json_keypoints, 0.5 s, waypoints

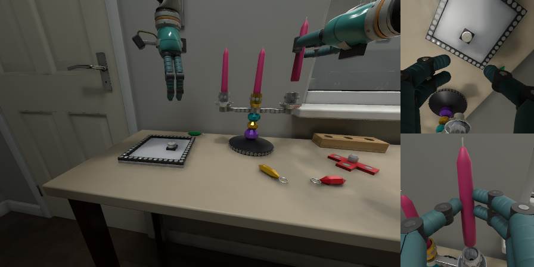R 630 -171 282, 96 26 -7, 26 -97 0, 11, tips 0 -14 144, 12 13 146, -12 14 146. L 570 161 174, 0 0 -100, 87 50 0, 41, tips 0 29 146, 12 -28 146, -12 -28 147. Base. Head 10 20. Camera 189 16 201, 93 16 -34, 17 -98 0
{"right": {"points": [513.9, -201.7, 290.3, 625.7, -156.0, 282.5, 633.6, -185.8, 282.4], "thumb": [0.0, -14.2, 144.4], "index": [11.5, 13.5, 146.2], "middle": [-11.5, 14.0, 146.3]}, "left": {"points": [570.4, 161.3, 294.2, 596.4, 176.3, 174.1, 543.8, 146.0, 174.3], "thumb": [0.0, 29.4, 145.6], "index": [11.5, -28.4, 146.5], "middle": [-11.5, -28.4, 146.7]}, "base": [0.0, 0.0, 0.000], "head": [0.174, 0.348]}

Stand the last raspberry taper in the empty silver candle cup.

{"right": {"points": [510.5, -204.5, 255.5, 623.9, -163.9, 253.3, 629.0, -183.3, 253.1], "thumb": [0.0, 5.0, 134.8], "index": [11.5, -2.0, 139.7], "middle": [-11.5, -1.3, 139.7]}, "left": {"points": [570.5, 161.3, 294.2, 596.5, 176.3, 174.1, 543.8, 145.9, 174.3], "thumb": [0.0, 29.9, 145.6], "index": [11.5, -29.0, 146.5], "middle": [-11.5, -28.5, 146.6]}}
